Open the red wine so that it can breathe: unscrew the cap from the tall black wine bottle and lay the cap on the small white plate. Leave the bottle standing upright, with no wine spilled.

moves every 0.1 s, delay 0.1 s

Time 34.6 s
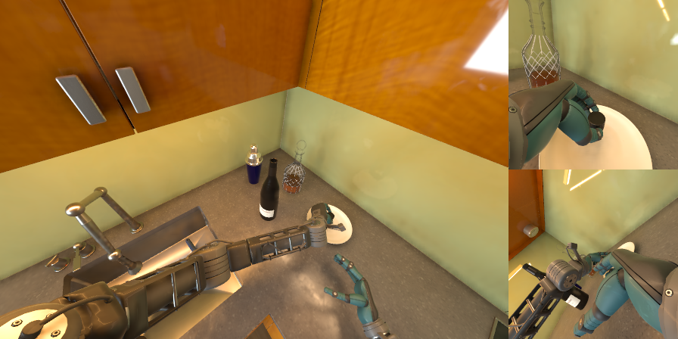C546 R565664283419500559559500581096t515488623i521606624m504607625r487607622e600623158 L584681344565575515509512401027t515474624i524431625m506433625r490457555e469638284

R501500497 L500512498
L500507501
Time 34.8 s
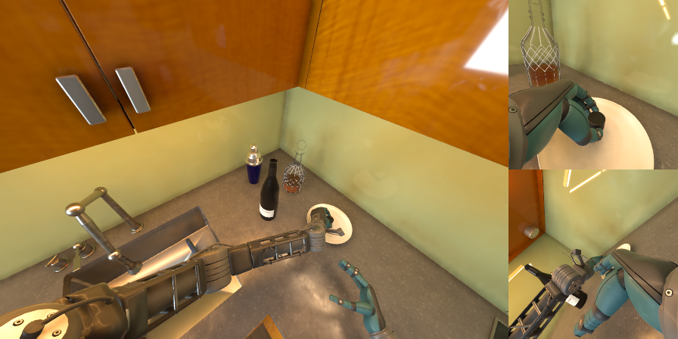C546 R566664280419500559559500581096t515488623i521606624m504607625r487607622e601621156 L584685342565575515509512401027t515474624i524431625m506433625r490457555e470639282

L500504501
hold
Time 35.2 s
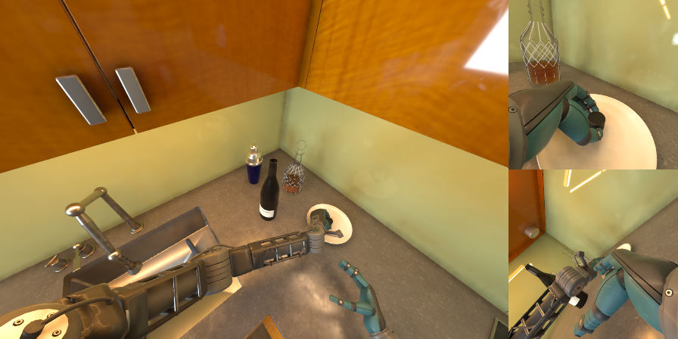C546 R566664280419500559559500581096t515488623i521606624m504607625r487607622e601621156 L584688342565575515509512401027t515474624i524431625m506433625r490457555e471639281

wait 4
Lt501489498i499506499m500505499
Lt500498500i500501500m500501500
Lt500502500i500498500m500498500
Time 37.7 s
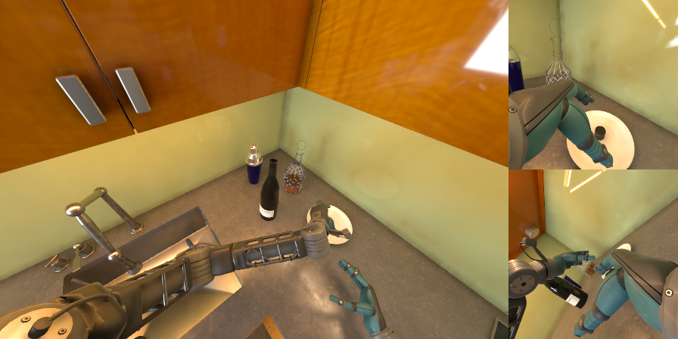C546 R566664280419500558558500581096t515488623i521606624m504607625r487607622e601621156 L574658329565575515509512401096t515512623i523399626m506394626r490460566e457644285

hold
hold
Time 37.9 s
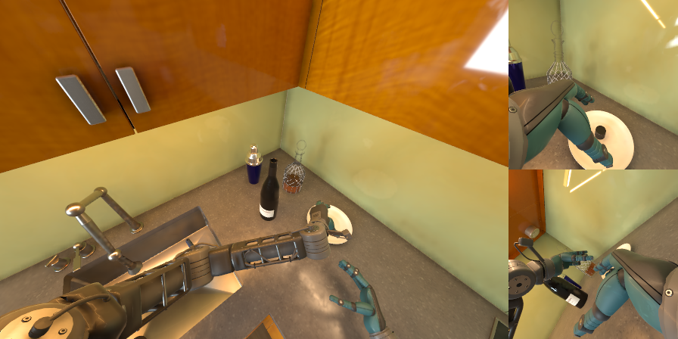C546 R566664280419500559559500581096t515488623i521606624m504607625r487607622e601621156 L574657328565575515509512401096t515512623i523399626m506394626r490460566e456644284

hold
hold
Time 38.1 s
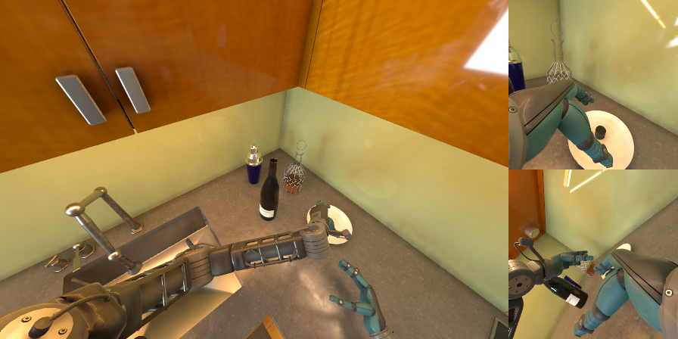C546 R566664280419500559559500581096t515488623i521606624m504607625r487607622e601621156 L574657328565575515509512401096t515512623i523399626m506394626r490460566e456644284

hold
hold
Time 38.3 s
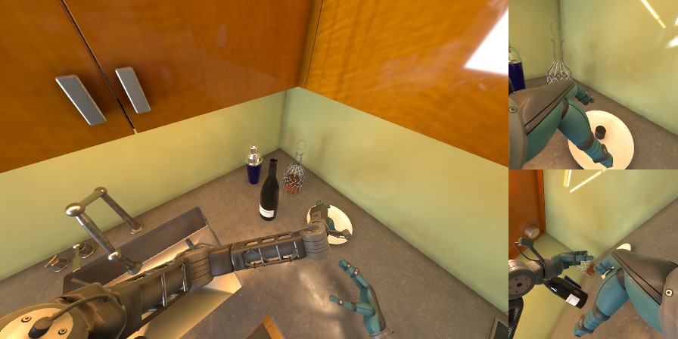C546 R566664280419500559559500581096t515488623i521606624m504607625r487607622e601621156 L574657328565575515509512401096t515512623i523399626m506394626r490460566e456644285

hold
hold
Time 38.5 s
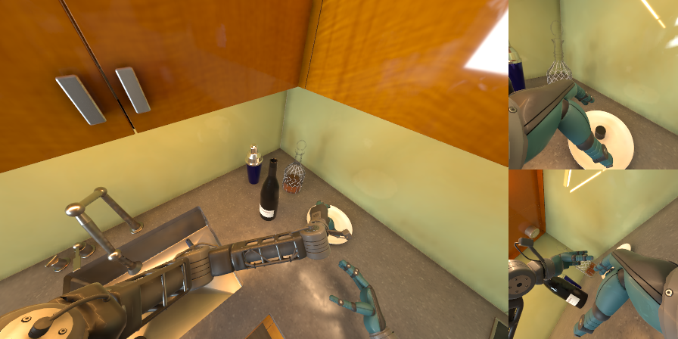C546 R566664280419500559559500581096t515488623i521606624m504607625r487607622e601621156 L574657328565575515509512401096t515512623i523399626m506394626r490460566e457644285

hold
hold
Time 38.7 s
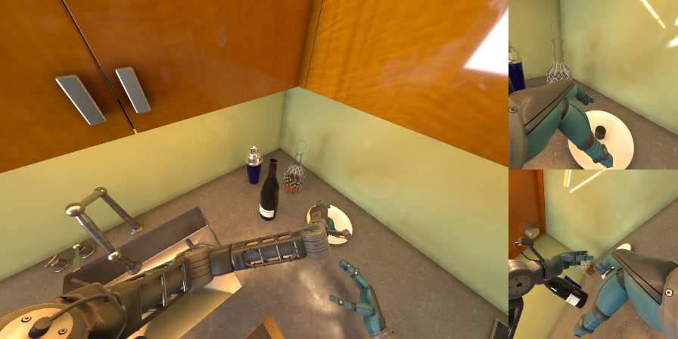C546 R566664280419500559559500581096t515488623i521606624m504607625r487607622e601621156 L574657328565575515509512401096t515512623i523399626m506394626r490460566e457644285

done
